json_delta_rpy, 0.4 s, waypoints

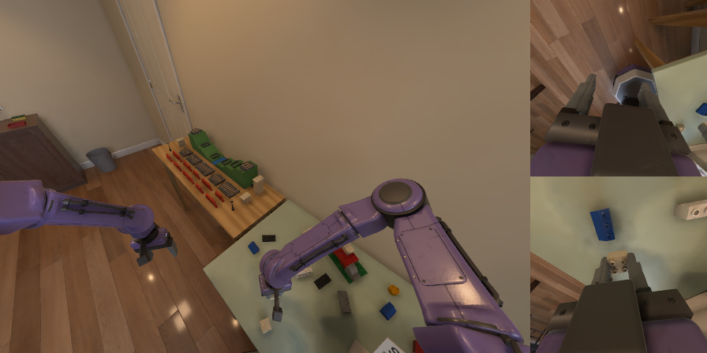R 334 -62 57, 1 0 -100, 9 -100 0, 30. L 474 325 141, 0 0 -100, 9 -100 0, 73. Base. Camera 135 -9 767, 75 -8 -65, -11 -99 0

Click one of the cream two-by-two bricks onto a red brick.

{"right": {"position": {"x": 26.0, "y": -157.6, "z": 54.3}, "rotation": {"roll": -0.4, "pitch": 0.4, "yaw": 6.3}, "grip": 0.22}, "left": {"position": {"x": 0.0, "y": -0.2, "z": 0.8}, "rotation": {"roll": 0.1, "pitch": -0.1, "yaw": 0.0}}}
